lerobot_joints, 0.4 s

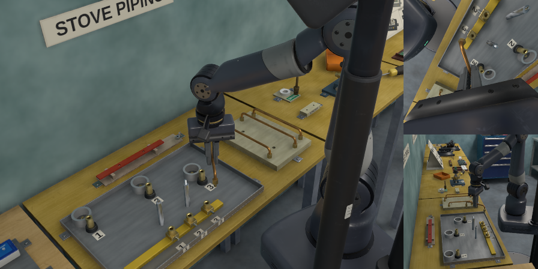R joints -40 12 104 0 64 60, 320 215 131, 0 0 -100, 35 94 0, 5. Torso joints 463. Base. Camera -467 599 842, 74 -34 -59, -45 -89 -5
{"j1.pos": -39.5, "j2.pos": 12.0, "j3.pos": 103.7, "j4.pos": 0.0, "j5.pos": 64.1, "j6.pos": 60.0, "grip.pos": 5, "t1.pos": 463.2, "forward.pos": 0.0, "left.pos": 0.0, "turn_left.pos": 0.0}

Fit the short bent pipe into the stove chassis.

{"j1.pos": -41.8, "j2.pos": 18.1, "j3.pos": 103.2, "j4.pos": -0.6, "j5.pos": 58.9, "j6.pos": 62.6, "grip.pos": 0, "t1.pos": 463.2, "forward.pos": -0.1, "left.pos": -0.2, "turn_left.pos": 0.0}
